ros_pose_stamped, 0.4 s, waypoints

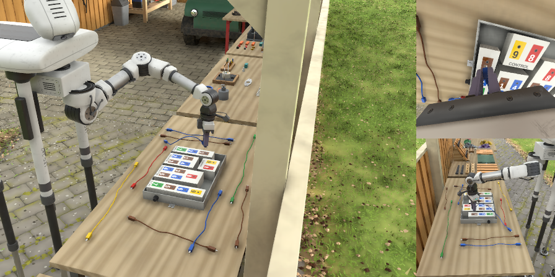R 705 243 111, -5 -2 -100, 43 -90 0, 12. Base. Camera 1152 -1315 1026, -24 84 -48, 96 28 2
pose: {position: {x: 0.7053, y: 0.2427, z: 0.1111}, orientation: {x: 0.975, y: 0.218, z: -0.029, w: 0.006}}
gripper: {position: 0.0118}
base: {forward: 0.0000, left: 0.0000, turn_left: 0.000}

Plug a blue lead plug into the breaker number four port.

pose: {position: {x: 0.6725, y: 0.1720, z: 0.1178}, orientation: {x: 0.920, y: 0.319, z: -0.215, w: 0.074}}
gripper: {position: 0.0001}
base: {forward: 0.0000, left: 0.0001, turn_left: 0.000}
